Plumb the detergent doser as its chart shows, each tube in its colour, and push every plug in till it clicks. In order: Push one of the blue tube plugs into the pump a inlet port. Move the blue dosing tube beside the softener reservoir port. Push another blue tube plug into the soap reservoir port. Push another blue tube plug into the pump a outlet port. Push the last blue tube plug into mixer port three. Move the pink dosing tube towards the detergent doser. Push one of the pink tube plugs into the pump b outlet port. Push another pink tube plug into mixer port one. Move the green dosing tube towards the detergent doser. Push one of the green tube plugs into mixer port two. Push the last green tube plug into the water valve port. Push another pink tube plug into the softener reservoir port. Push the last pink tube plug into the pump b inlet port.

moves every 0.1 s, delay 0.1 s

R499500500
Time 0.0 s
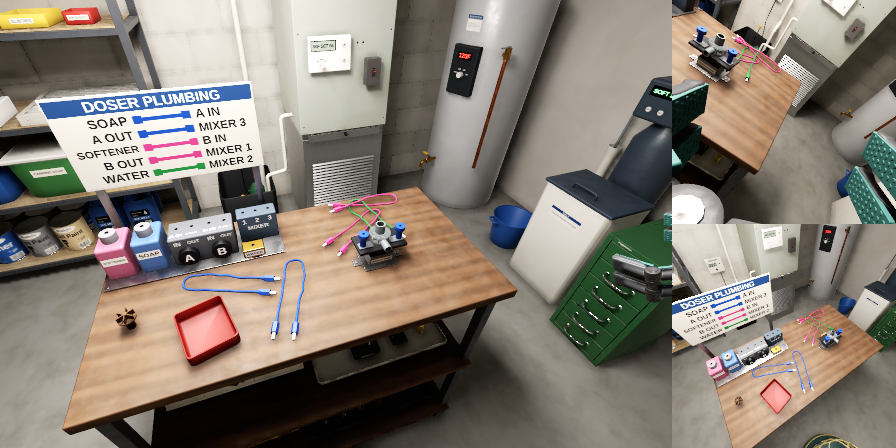C539 R616585343462538585583474549112e665617190

B500500505
B501500517
B503500532
R498500502 B504500547
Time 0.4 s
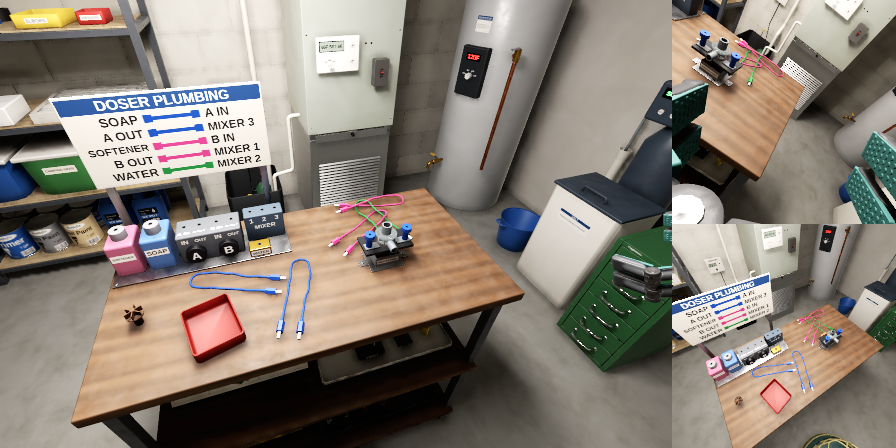C539 R616585343462537585583474549112e664618188

R498500503 B505500558
R498499501 B505500565
B505500569
B506500568
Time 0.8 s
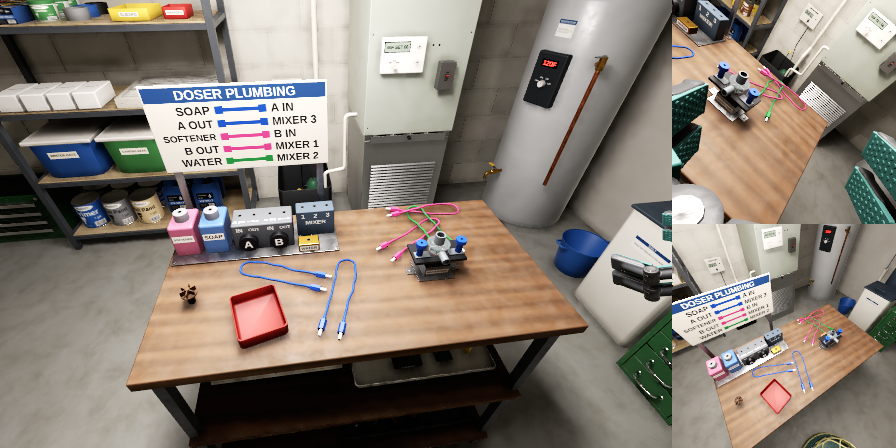C539 R616585343462538585583474549112e664617186

B506500562
B505500552
B503500540
B502500524
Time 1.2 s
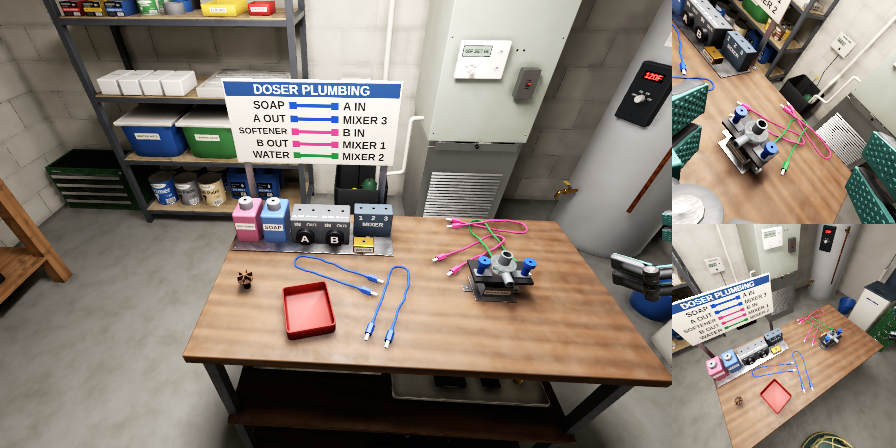C539 R616585343462538584583474549112e665617190

R500499498
R501500498
hold
hold
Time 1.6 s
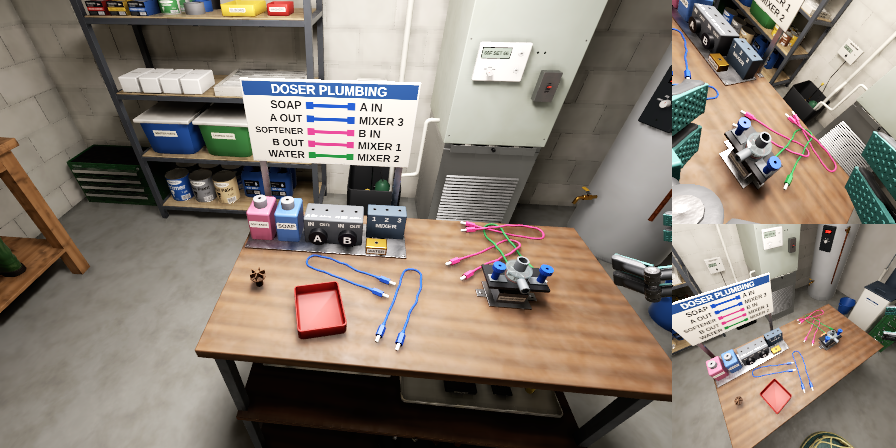C539 R616585343462538585583474549112e665617190

hold
R499499500
R499493499e500494500
R499485500e500485500
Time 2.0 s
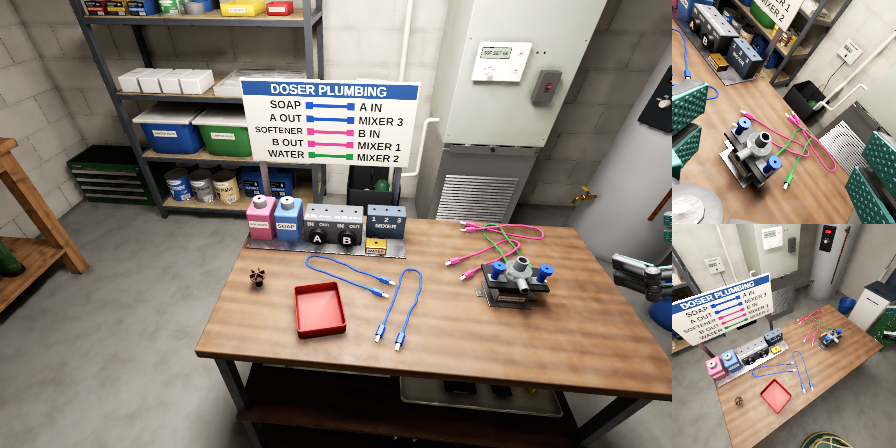C539 R616585343462538585583474549112e665618190

R499478500e500479501
R499474500e501477502
R500474500e501477502
R500476500e501477501
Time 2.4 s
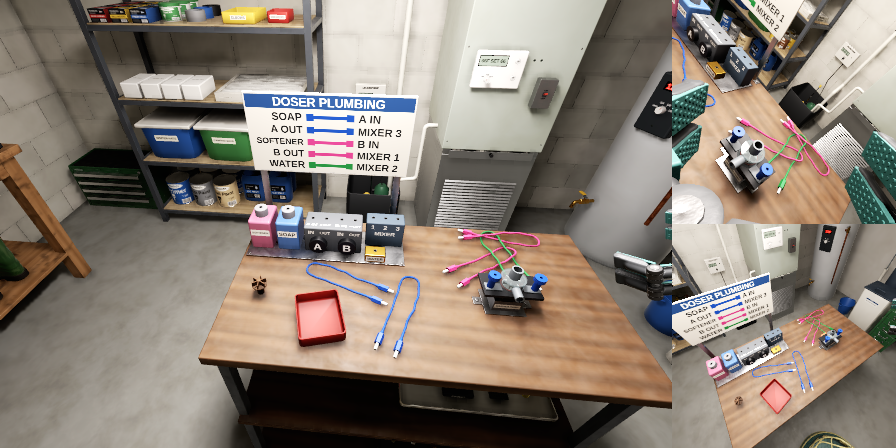C539 R616584343462538585583474549112e665619191

R499480500e500480500
R498486500e498482498
Re498490497
hold
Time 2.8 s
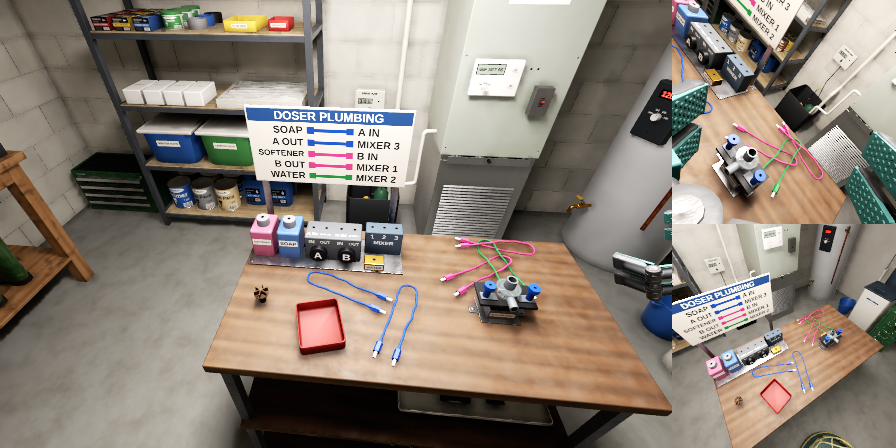C539 R616585343462538585583474549112e665618191

hold
hold
hold
R494497503497499499500
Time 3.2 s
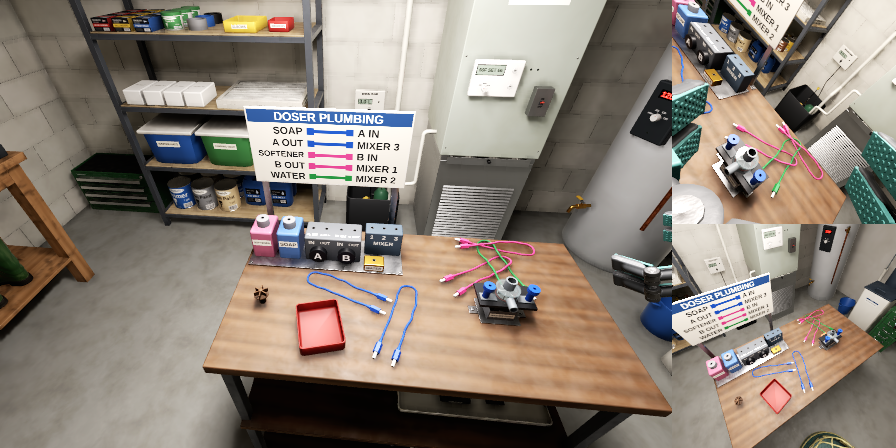C539 R616585343462538585583474549112e665617190

R487494507494497498500
R477490514490495496500
R470487518486494494491
R466491520484494493500
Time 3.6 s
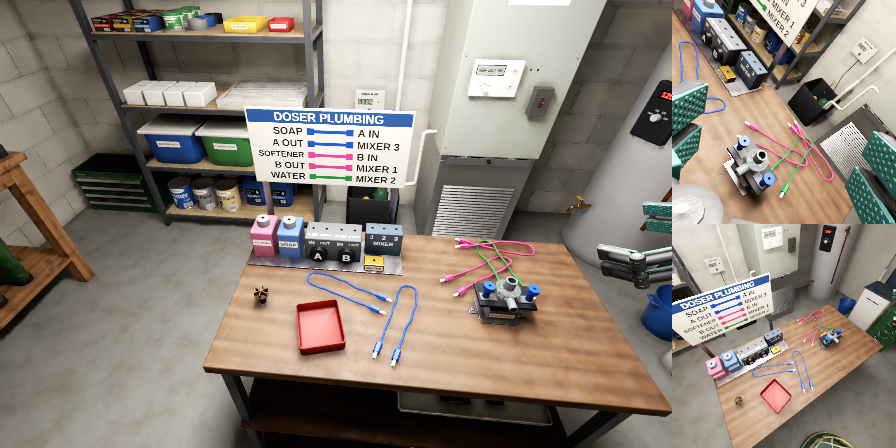C539 R609582347460549577580477556112e671610199

R464498521483493492500
R464506521482493491491
R464518521482493490500
R462529521481492488491
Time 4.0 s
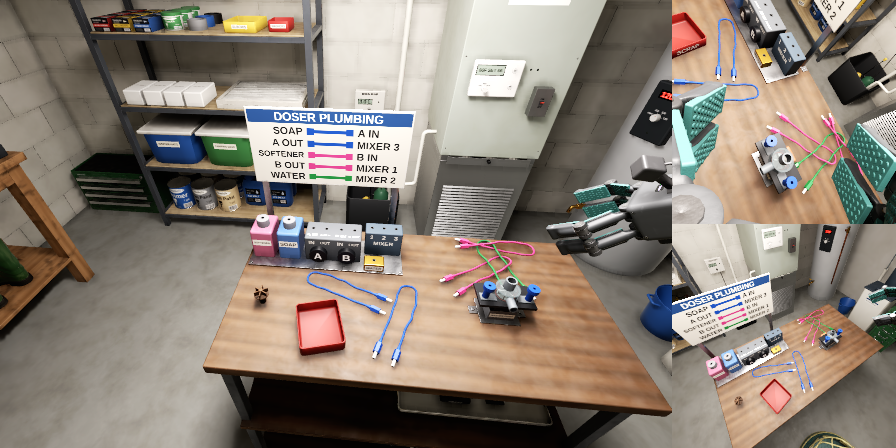C539 R592585357461574554569485570094e683587238

R462535521481492487500
R464537521482493487490
R465537520483494486500
R466536520484494486492
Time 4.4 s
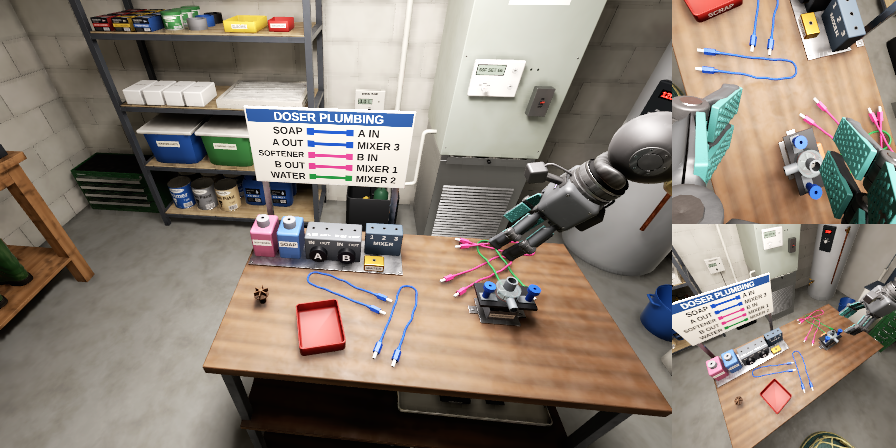C539 R579599365471591530560493580075e682578265

R465536520486495485500
R464537520487495485495
R463538521489495487500e465495573
R463539522491496489500e462501567
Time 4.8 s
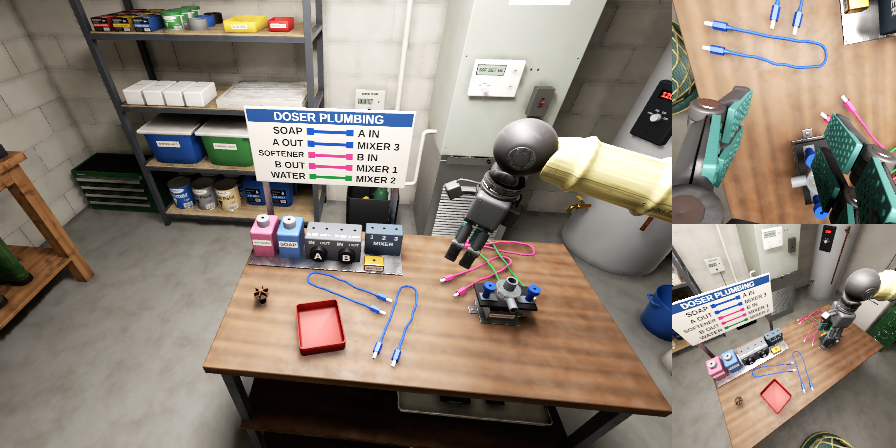C539 R563615374490599508552499585061e671571300

R463539522495498492500e463504557
R462538522498499496500
R462538523
R462539523
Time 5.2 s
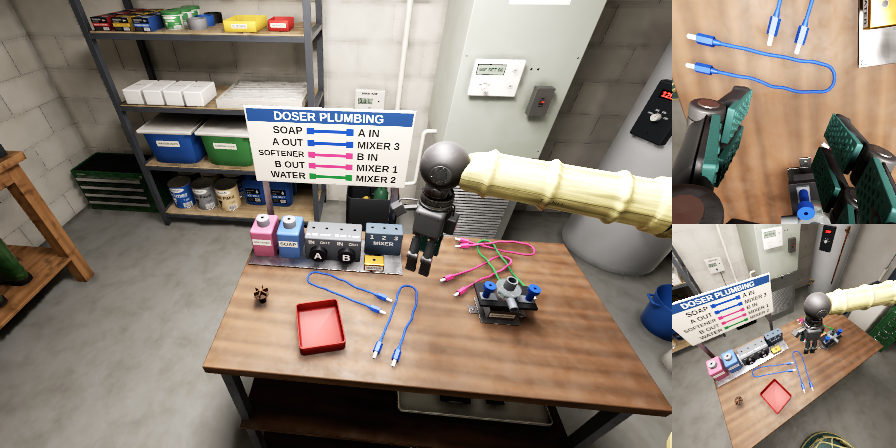C539 R547632384500600499549501587061e654572326

R463540522e469515533
R466539521
R473538516
R482535511
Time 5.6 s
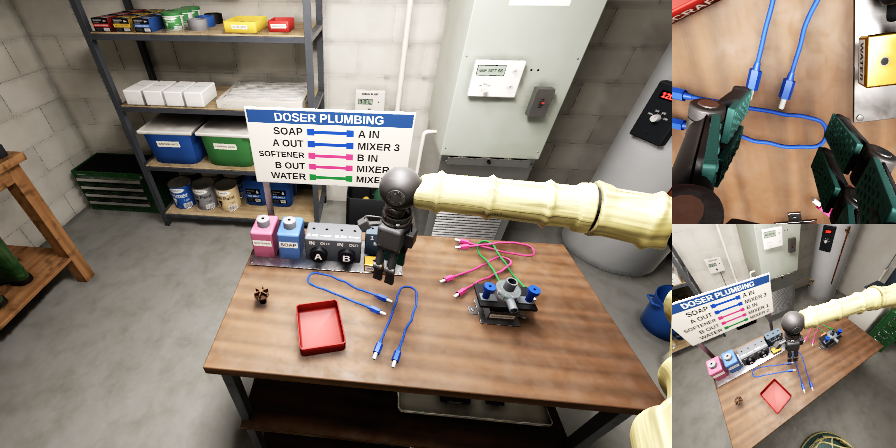C539 R532651394501600499549500587061e640578341

R491528506
R496518503
R499509501
hold
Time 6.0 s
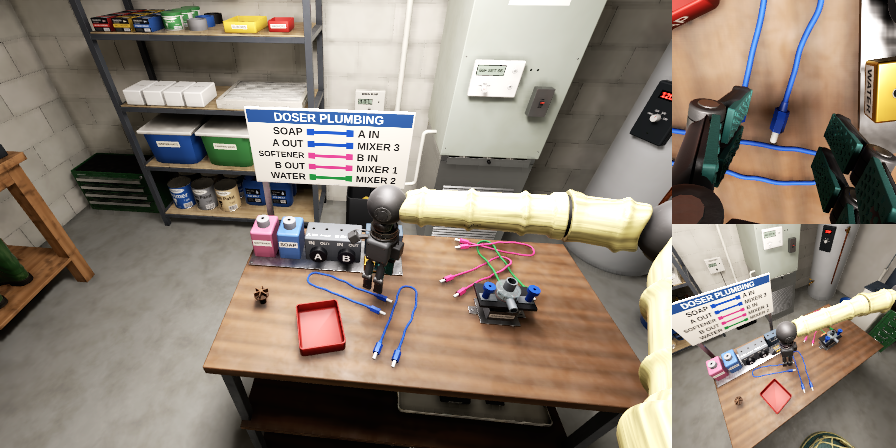C539 R528662396500600500549500587061e634583346

R499499500500500500500
hold
R500500500500500500491
R500504500
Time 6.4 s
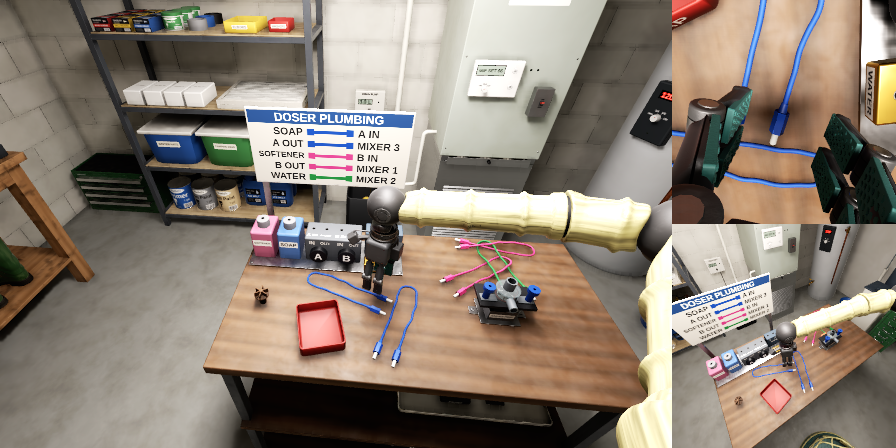C539 R528662396500600500549500587061e634583346

R500508499500500500476e501507499
R498513499
R498518500500500500489
R498520500
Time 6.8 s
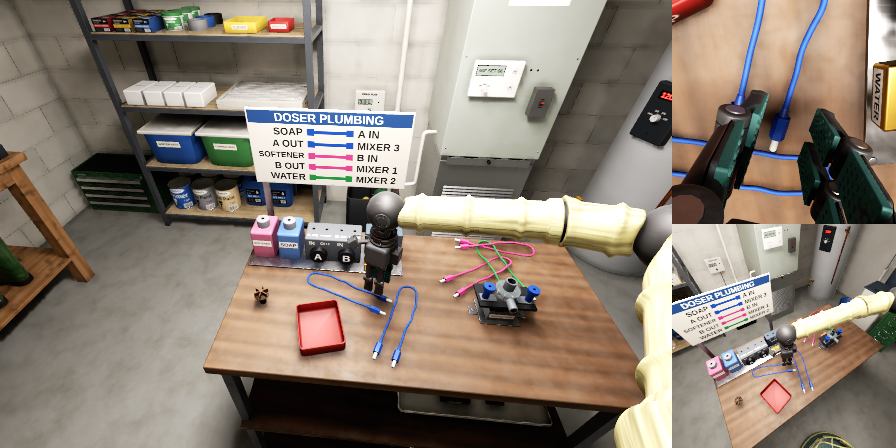C539 R528667396500600500549500587033e634585346

R498519500
R499515500
R499511499
R499506499
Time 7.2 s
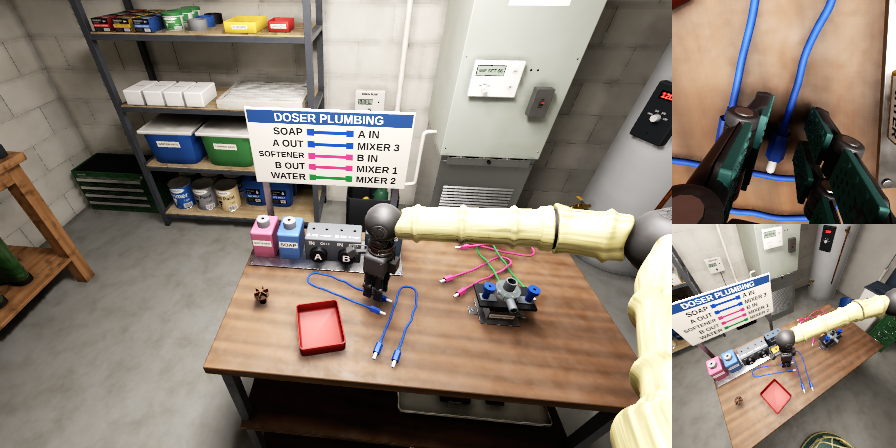C539 R527674396500600500549500587029e633588347

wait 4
R500500500
R501502500
R502504499
R502505499
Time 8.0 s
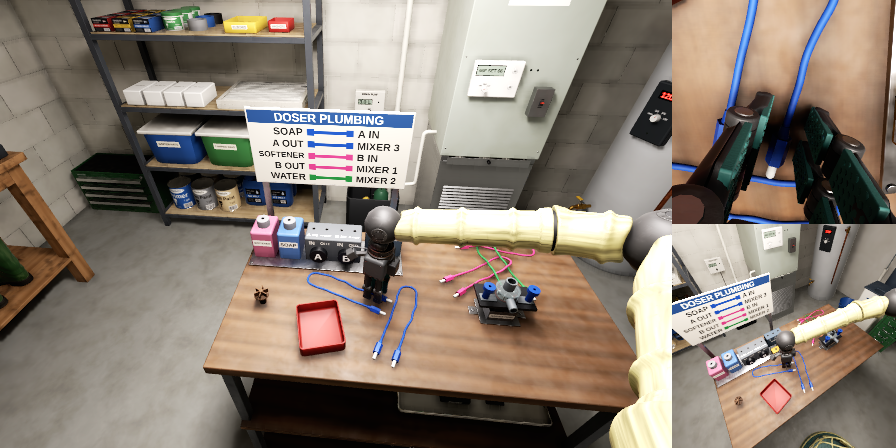C539 R528676396500600500549500587029e633589347

R502504499
R501504499
R501504499
R502504499
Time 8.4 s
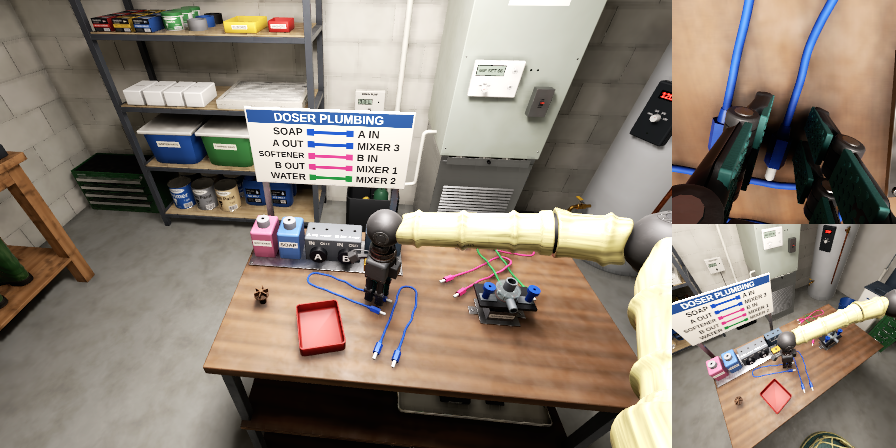C539 R528678396500600500549500587029e633589347

R500500500
hold
R499500500
hold
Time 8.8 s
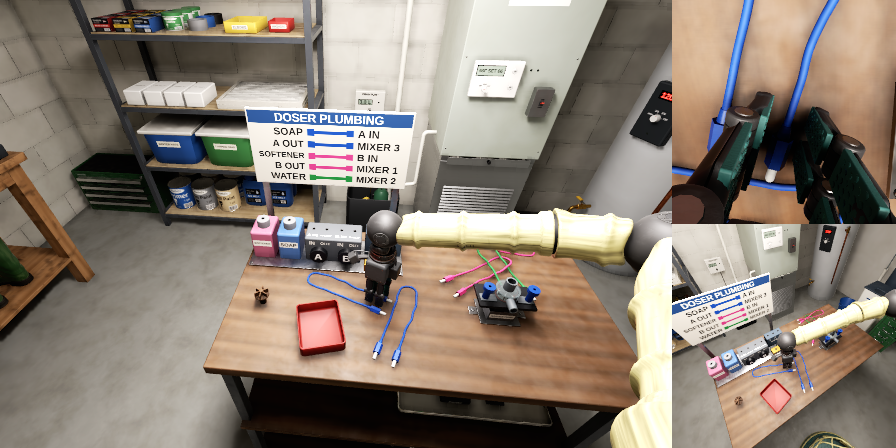C539 R528678396500600500549500587029e633589347

hold
hold
R499499500
R499498500500500500471
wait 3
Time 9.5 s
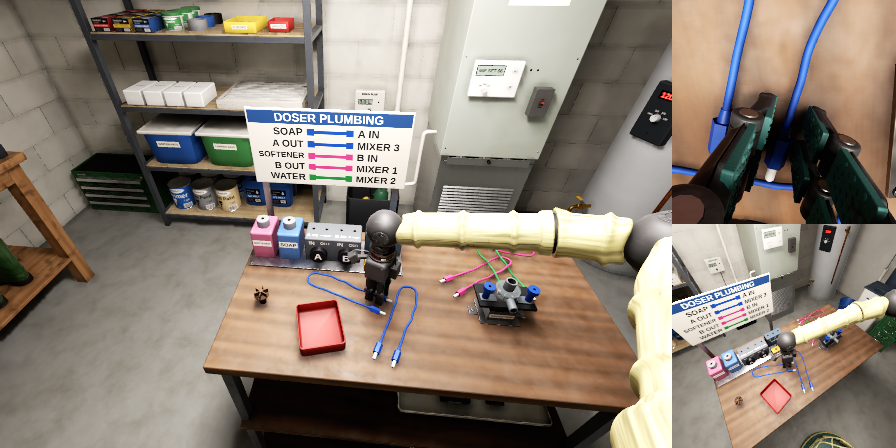C539 R528678396500600500549500587016e633589347

R500498500
R500490500
R499481500
R499476499
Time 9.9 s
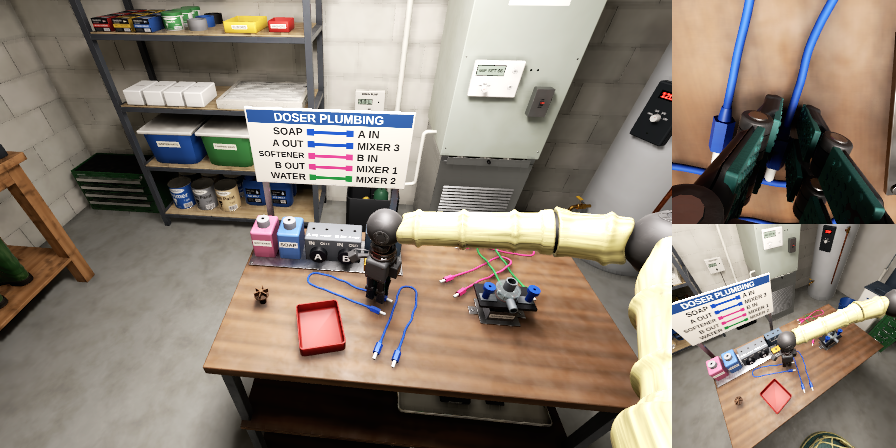C539 R528675396500600500549500587015e633587346

R499478499
R500487500
R500496500
hold
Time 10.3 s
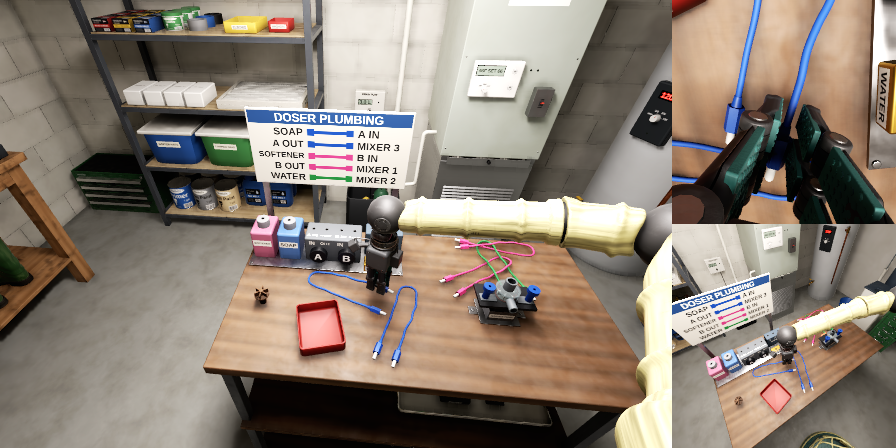C539 R528668396500600500549500587015e634584346

hold
R494499503500501500500
R487497506501503501500
R476493509502507502500e485503511
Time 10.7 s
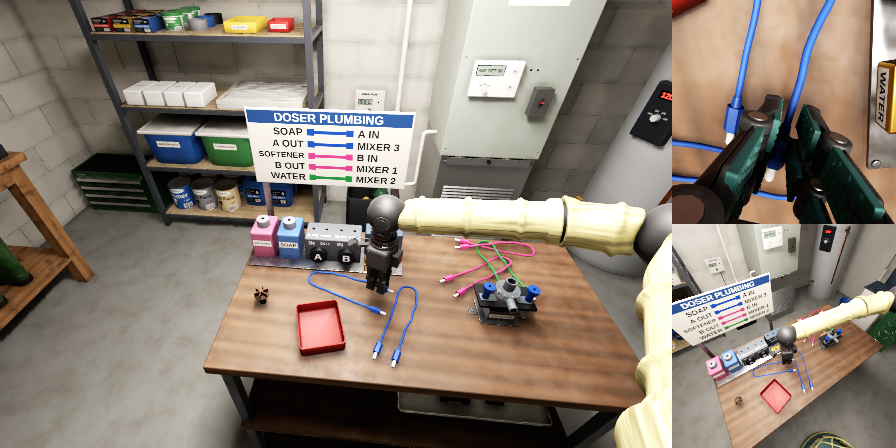C539 R527667397500600500550500586015e632584348

R467488511504512505500
R460482509508517510500
R457476506513521513500
R458472500517523516500e499504500
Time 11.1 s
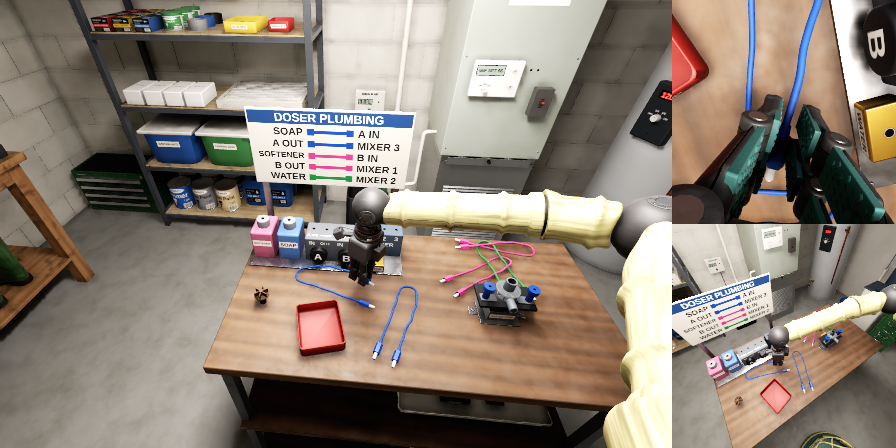C539 R512662401491599510567499574015e627584352

R460472496520523517500
R460475494522523515500
R459477494524523514500e480513512
R457482498526523512500e466521519
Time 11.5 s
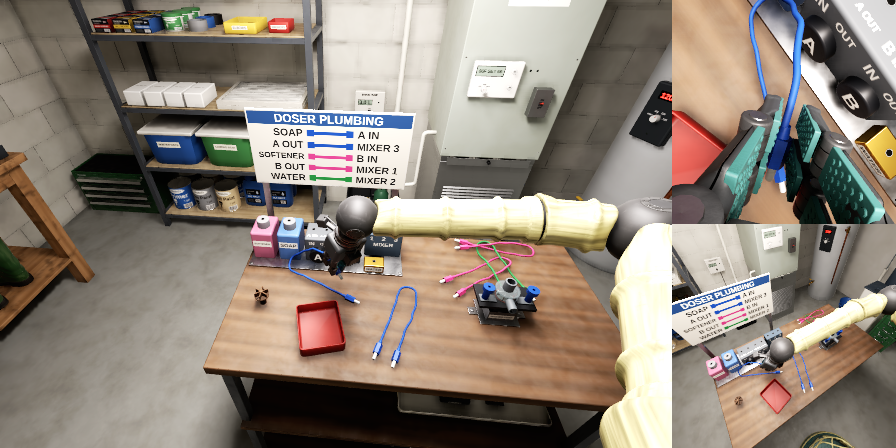C539 R496652400479590539587498550015e624586353

R457487503526522509500e450524525
R463488513527522507500e443524525
R472490522528522505500
R486490533529520503500
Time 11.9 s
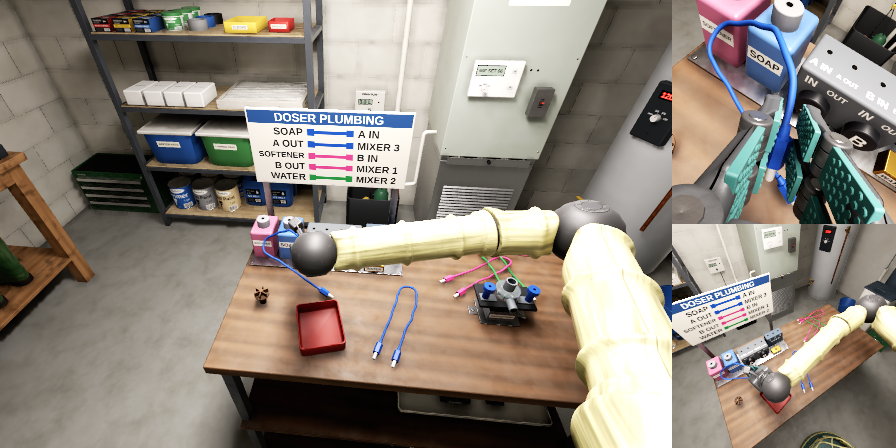C539 R479645402487565575598499518015e606595362

R498490542530517502500
R507492549530511500500
R512497551529507499500
R512502547524503498500
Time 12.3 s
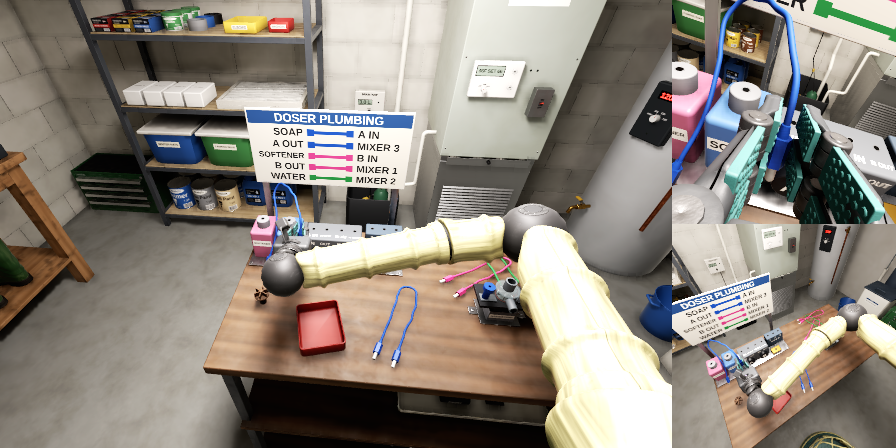C539 R477641420506528596600500493015e591600367

R509505540518501498500
R507505528510500498500
R504505517504500499500
R502503508
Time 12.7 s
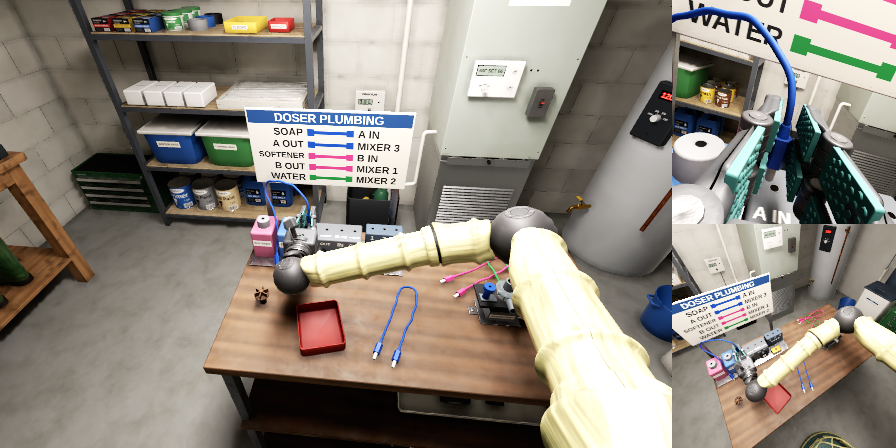C539 R481643438509500600600500491015e587602368

hold
hold
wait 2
R501501499
R502503498
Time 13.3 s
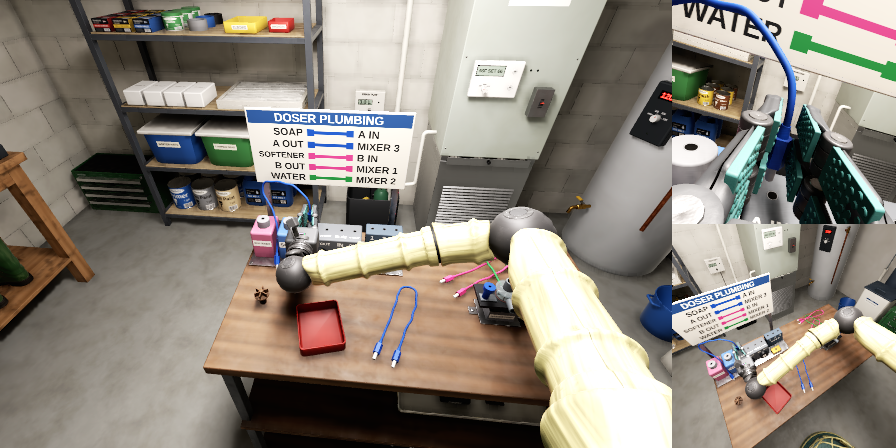C539 R481643439509500600600500491015e587603368

R502504497
R502504497
R502504497499500500500
R502503498
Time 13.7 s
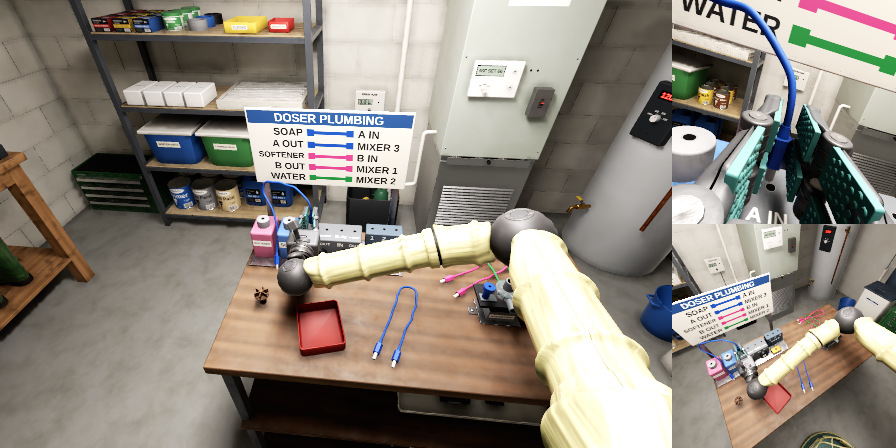C539 R482645438509500600600500491015e588603367

R502503500
R501503501
R501502502
R501502503
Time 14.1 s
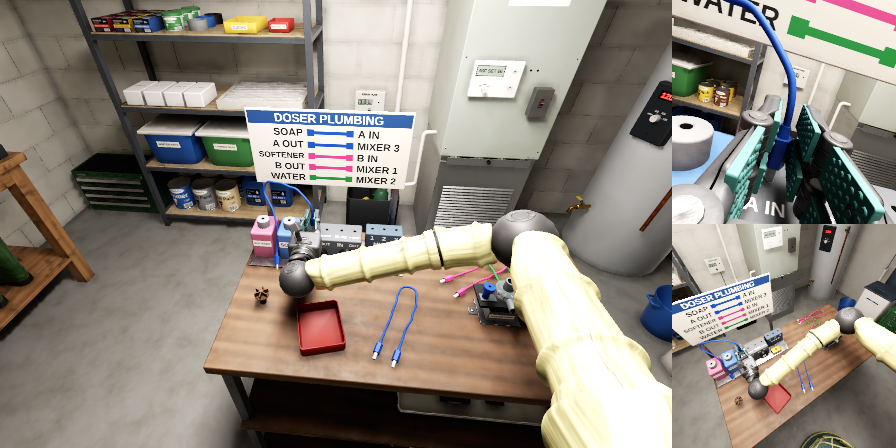C539 R483647438509501600600500491015e589604367

R501502503
R500503502
R500503502
R500502502
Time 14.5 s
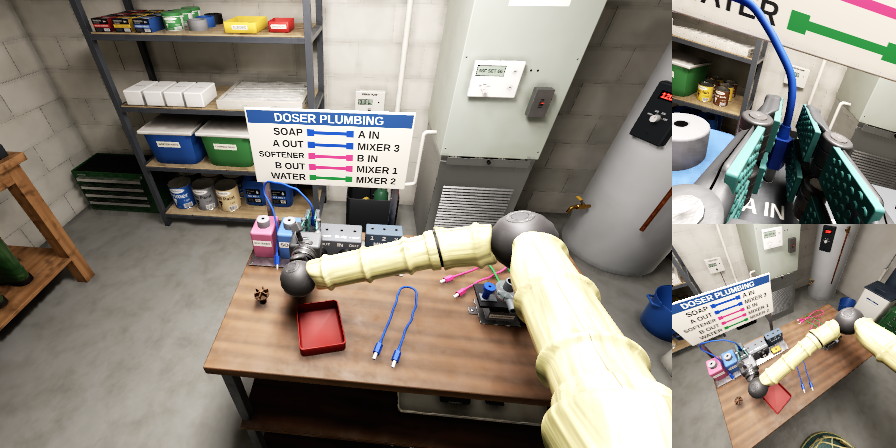C539 R483648439509501600600500491015e589604367

R501502503
R502504504
R500500500
hold
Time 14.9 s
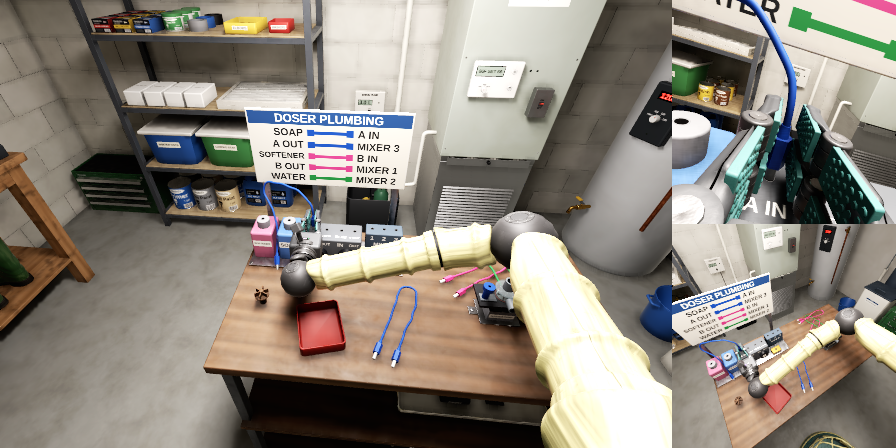C539 R483648440509501600600500491015e589605368

hold
hold
hold
hold
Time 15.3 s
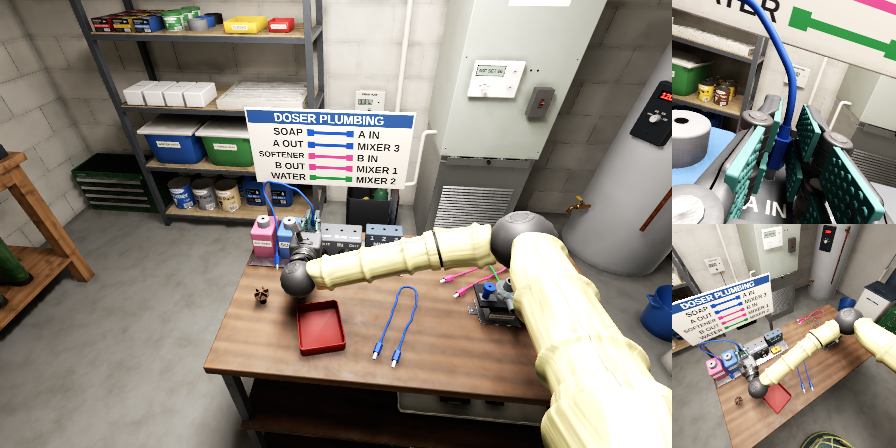C539 R483648439509501600600500491015e588605367

R500503500
R500506500
hold
hold
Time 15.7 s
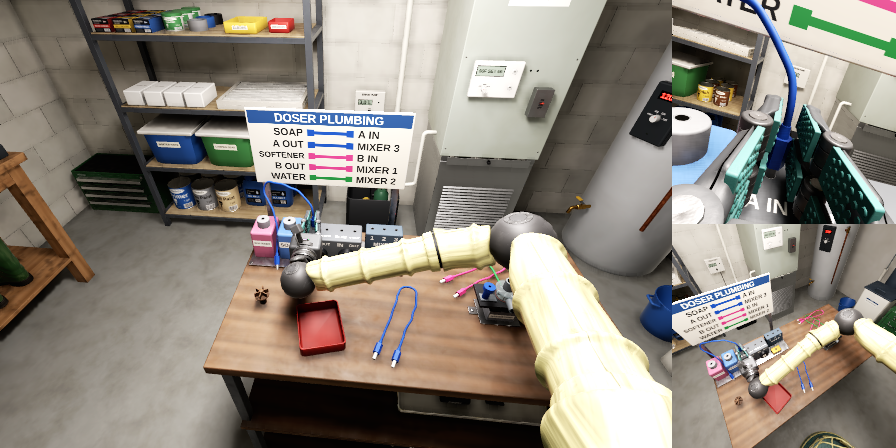C539 R483649439509500600600500491015e588605367

R500507501
R500511501499500500500
R500513501498500500500
R500513501497500500500
